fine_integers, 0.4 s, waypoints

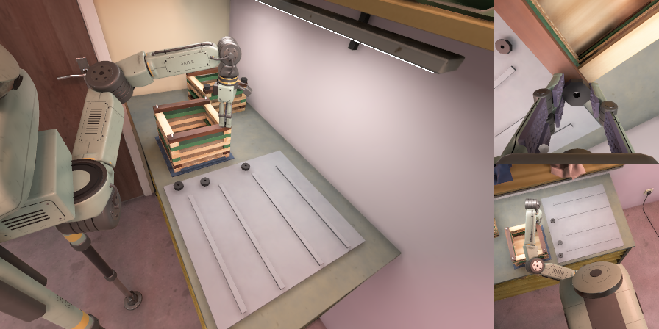R 698 216 191, 0 0 -100, 61 79 0, 32. Base. Camera 357 -448 674, 41 59 -69, 87 -49 10
69785,21606,19088,10089,29745,-31,3216,0,0,0

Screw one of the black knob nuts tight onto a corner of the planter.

69790,21614,19082,18432,25439,-30,2221,-11,-10,1
